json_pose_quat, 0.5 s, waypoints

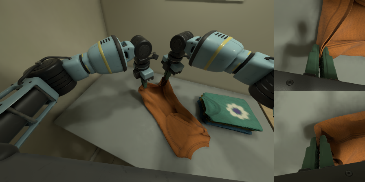R 647 -125 897, 9 6 -99, -84 -53 -11, 4. L 567 2 898, 2 -13 -99, -84 -54 5, 5. Base. Head 6 49. Camera 209 8 1255, 66 7 -75, 10 -99 0
{"right": {"position": [0.647, -0.125, 0.897], "rotation": [0.047, -0.875, 0.482, -0.026], "gripper": 0.004}, "left": {"position": [0.567, 0.002, 0.898], "rotation": [0.053, 0.875, -0.479, 0.042], "gripper": 0.005}, "base": [0.000, 0.000, 0.000], "head": [0.100, 0.851]}

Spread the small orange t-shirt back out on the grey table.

{"right": {"position": [0.675, -0.103, 0.853], "rotation": [0.008, -0.871, 0.492, -0.005], "gripper": 0.003}, "left": {"position": [0.596, 0.027, 0.855], "rotation": [0.093, 0.869, -0.485, 0.018], "gripper": 0.000}}
